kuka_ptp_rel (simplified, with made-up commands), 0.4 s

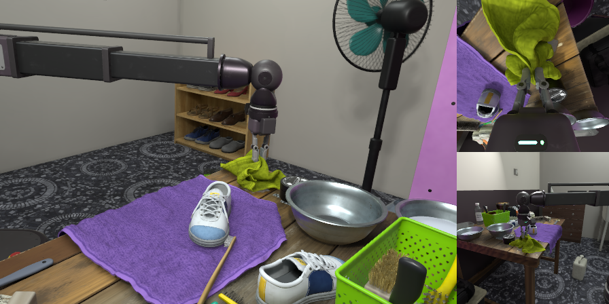R joints 14 212 239 0 -90 62, 956 -220 66, 0 0 -100, 97 25 0, 7. Torso joints 453. Camera 802 -1044 368, 9 94 -33, 100 -7 6

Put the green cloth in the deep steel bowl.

PTP_REL {A1 0.00, A2 0.0, A3 -0.1, A4 0.06, A5 0.00, A6 0.00}
SET_torso({t1 -38.7})
